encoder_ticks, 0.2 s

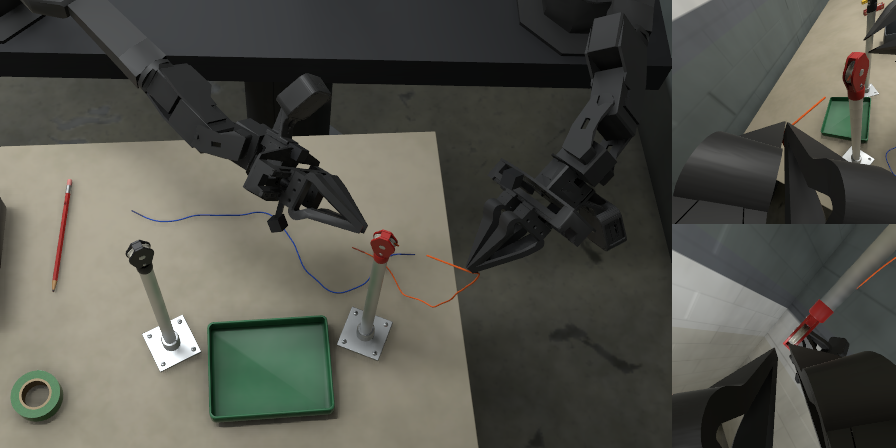R joints 44 50 45 -39 -14 -15, 591 84 305, 60 79 11, -41 43 -80, 12. L joints 16 23 70 48 38 81, 640 212 307, 62 -64 -45, -74 -29 -61, 1. Camera 1031 22 1178, -45 4 -89, 1 100 4
2547,2618,2557,1608,1883,1876,12,2225,2307,2847,2597,2477,2965,1

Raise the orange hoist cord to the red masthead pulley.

2547,2618,2557,1608,1883,1876,12,2225,2307,2847,2597,2477,2966,1
